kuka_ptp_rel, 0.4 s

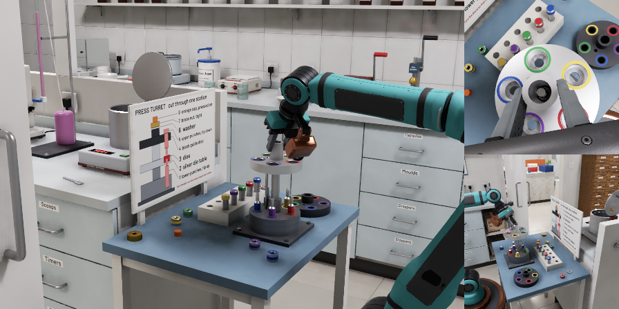R joints -8 -33 119 -19 66 -144, 429 -15 1059, 50 -22 -84, -41 -91 0, 38. Camera -548 1196 1442, 67 -70 -26, -72 -69 1

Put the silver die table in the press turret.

PTP_REL {A1 0.03, A2 -0.51, A3 5.83, A4 -0.91, A5 -5.03, A6 1.97}
GRIP(0.4)
